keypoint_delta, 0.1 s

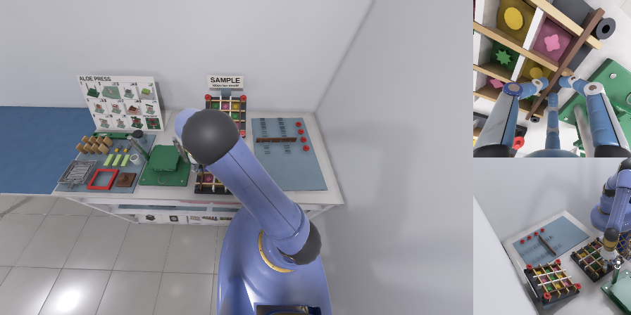R -166 677 387, 0 100 1, -100 0 3, 23, tips 0 -16 147, 18 12 147, -18 13 147. Base. Head 1 57. Camera 734, 0 84 54, 100 0 0

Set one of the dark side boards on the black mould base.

R511484505505499500496499500t500500500i503501501m499500500 B500500500
